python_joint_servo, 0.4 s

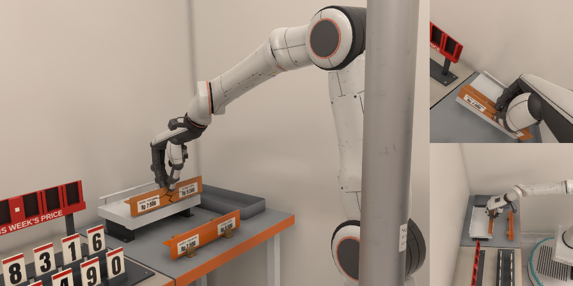R joints -3 6 106 10 32 -33, 676 89 142, 9 3 -100, 96 26 9, 0, tips 21 56 176, 33 76 177, 8 75 178, -15 59 80, -31 60 72. Torso joints 370. Camera -350 569 474, 83 -52 -19, -53 -84 -4
arm.servo_j([-0.055, 0.104, 1.852, 0.177, 0.556, -0.584])
arm.gripper.move(0.000)
arm.move_thumb(0.021, 0.056, 0.176)
arm.move_index(0.033, 0.076, 0.177)
arm.move_middle(0.008, 0.075, 0.178)
arm.move_ring(-0.015, 0.059, 0.080)
arm.move_little(-0.031, 0.060, 0.072)
torso.move(0.370)

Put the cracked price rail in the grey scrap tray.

arm.servo_j([-0.055, 0.100, 1.843, 0.162, 0.575, -0.578])
arm.move_thumb(0.025, 0.081, 0.166)
arm.move_index(0.030, 0.064, 0.173)
arm.move_middle(0.008, 0.063, 0.171)
arm.move_ring(-0.015, 0.061, 0.080)
